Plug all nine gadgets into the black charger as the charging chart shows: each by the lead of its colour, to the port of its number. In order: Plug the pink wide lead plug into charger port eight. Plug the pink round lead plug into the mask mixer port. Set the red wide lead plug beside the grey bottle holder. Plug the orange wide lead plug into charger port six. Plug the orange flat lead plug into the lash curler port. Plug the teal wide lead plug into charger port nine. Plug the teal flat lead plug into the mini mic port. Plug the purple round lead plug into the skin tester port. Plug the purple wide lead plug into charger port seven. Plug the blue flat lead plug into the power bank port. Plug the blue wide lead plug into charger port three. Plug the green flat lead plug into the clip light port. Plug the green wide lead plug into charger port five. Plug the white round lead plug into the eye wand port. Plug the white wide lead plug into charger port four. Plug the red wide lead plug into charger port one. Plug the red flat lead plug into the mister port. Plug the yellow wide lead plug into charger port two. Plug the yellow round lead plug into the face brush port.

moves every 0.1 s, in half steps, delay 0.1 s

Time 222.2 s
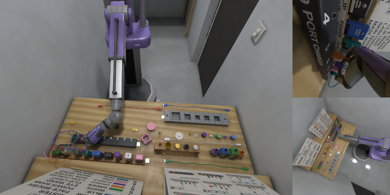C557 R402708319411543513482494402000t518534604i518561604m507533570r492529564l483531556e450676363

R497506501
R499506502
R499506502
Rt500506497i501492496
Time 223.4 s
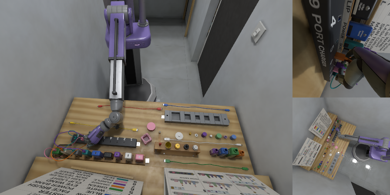C557 R402710318411545513484496401000t517534604i519560603m507532571r492529565l483531557e449677364

R506506502
R501508503501500498500t504523484
R499512502500502500500
R499512502500504500500
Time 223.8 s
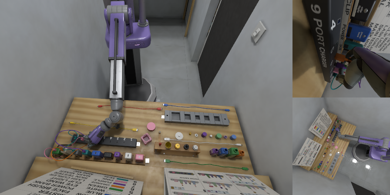C557 R403711318412546512485496401000t516535604i519560604m507533570r492529565l483531557e450677364

R499512502
hold
hold
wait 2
R499510504499498502500
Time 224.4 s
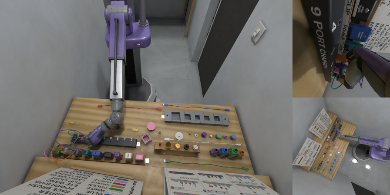C557 R403711318412546513483495402000t514535604i519560604m507533570r492529565l483531557e450677363

R499512504497498501500
hold
R499512502500506500500
R499512502500514500500
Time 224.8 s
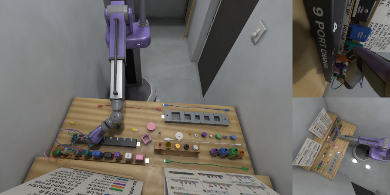C557 R403711318412546512483494402000t514535604i519561604m507533570r492529565l483531557e450678364

hold
hold
R499508504502490501500
R499508504502480501500
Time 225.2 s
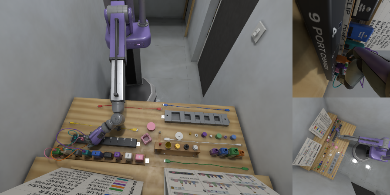C557 R404712319413546516479493403000t514535604i519560604m507533570r492529565l483531557e451678361

R497506503500490500500
R497508501500506500500
hold
hold
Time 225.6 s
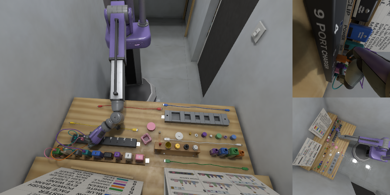C557 R404712318412546513482493402000t514535604i519560604m507533570r492529565l483531557e450678364

hold
hold
R497512503502502501500
R497514503
R497516501500502500500
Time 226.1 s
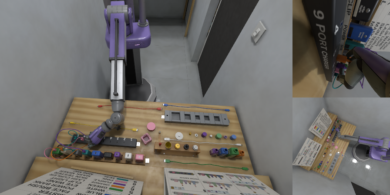C557 R404712319412546514481493402000t514535604i519561604m507533570r492529565l483531557e451679363

R497514503
R497510503500502500500
R497512503
hold
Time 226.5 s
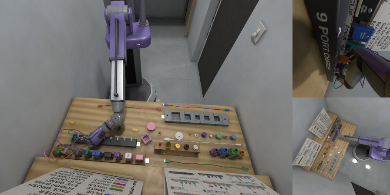C557 R404713319412546515480493402000t514535604i519561604m507533570r492529565l483531557e451680362

hold
R497504503
R499500504
R499496504
R499496502t506522486
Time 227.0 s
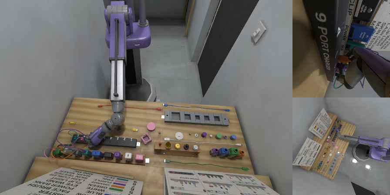C557 R404713319413546515480493402000t514535604i519560604m507533570r492529565l483531557e451679362

Rt505516489i503484489m500500504r499500502l500500502
Rt502503497i500497498m500502509r499499506l500500509
Rt501493499i498508501m499502513r499502510l499501509
Rt501491501i498509501m499502511l499501511
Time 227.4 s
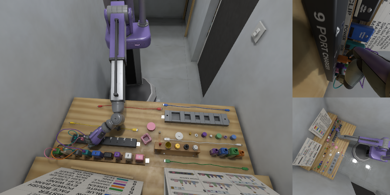C557 R404712319412546515480493402000t515535604i519561604m507533574r492529567l483531559e451679362

R499498502t501490502i498509502m499502507r500502505
Rt501495500i499507501m500501503r500501503
Rt501499499m500501503r500500502l500501502
R499496502m500501502l500501502
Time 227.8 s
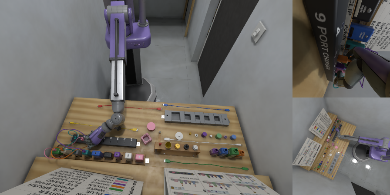C557 R404712319412546515480493402012t517525605i517571606m506535585r491531577l482532569e451679363

R506488500
R513478498i500499500
R522466497i500498500
R528460497i500497500
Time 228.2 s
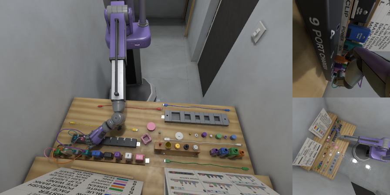C557 R405710318412546515480493402013t517526604i517573606m506536587r491531578l481532570e453677362

R520470498
Rl501500500
R499498502
hold
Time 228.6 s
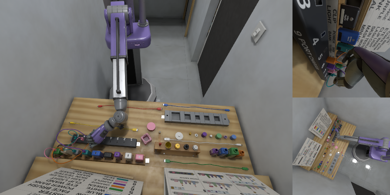C557 R409705318412546515480493402012t517526604i517570606m506536587r491531578l482532570e456672362

R503498503
R523494508
R551488513
R583484521499500496500
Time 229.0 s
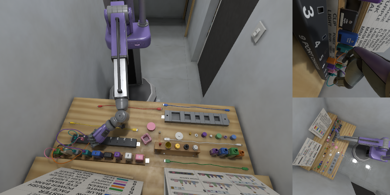C557 R413704319412546515480493402012t517526604i517570606m506536587r491531578l482532570e458672362

R609482528499500489500
R618482531497500484500
R618484533496498480500
R617486535496498473500
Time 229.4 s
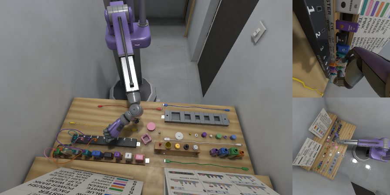C557 R433701324415551514480493402012t517526604i517570606m506536587r491531578l482532570e475666368

R617486535497498472500
R615486534497498470500
R617488535497498465500
R616488537496498463500
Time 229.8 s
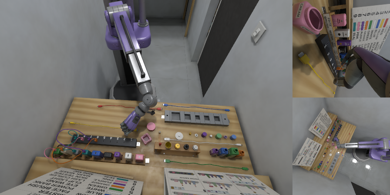C557 R462699332429569510481495402012t517526604i517570606m506536587r491531578l482532570e491658377

R616490537496498463500
R614490536496498463500
R614490536496498461500
R613492535496498461500
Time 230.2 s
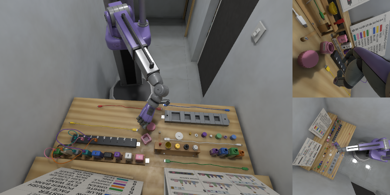C557 R485698339447584507482496402012t517526604i517570606m506536587r491531578l482532570e503650386

R614492536494498460500
R614492536494496460500
R614494538494496460500
R614494538496498461500
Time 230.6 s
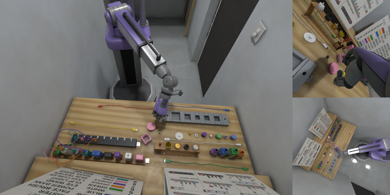C557 R514697347475597502484498401012t517526604i517570606m506536587r491531578l482532570e513645395

R614494536496498463500
R614496536495496465500
R614496536497496465500
R616496537498498468500
